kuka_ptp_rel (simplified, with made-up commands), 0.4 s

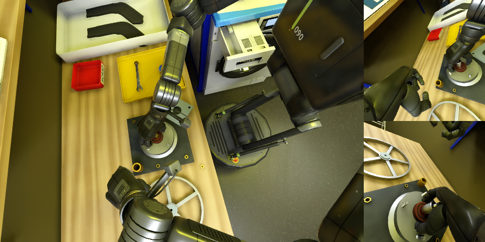R joints 60 16 -81 84 35 -57 45, 513 47 71, 2 1 -100, 86 51 2, 57, tips 15 11 124, 24 83 126, 6 83 126, -10 41 66, -21 39 59. L joints 66 43 -59 84 78 -65 -12, 565 198 213, 0 0 -100, -70 72 0, 9, tips 17 -30 106, 18 -64 108, 6 -43 74, -10 -40 66, -21 -39 60. Torso joints 369. Base. Camera 412 222 710, -2 -31 -95, -97 23 -6

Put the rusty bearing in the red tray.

R: PTP_REL {A1 0.00, A2 -0.16, A3 0.00, A4 -0.21, A5 0.00, A6 0.04, A7 -0.03}
R: GRIP(48.1)
R: SET_thumb({thumb_x -0.1, thumb_y 5.3, thumb_z -0.1})
R: SET_index({index_x 0.0, index_y -4.4, index_z -1.0})
R: SET_middle({middle_x 0.0, middle_y -5.9, middle_z -1.0})
L: PTP_REL {A1 0.01, A2 -0.03, A3 0.00, A4 -0.06, A5 0.01, A6 0.00, A7 -0.03}
L: GRIP(9.2)
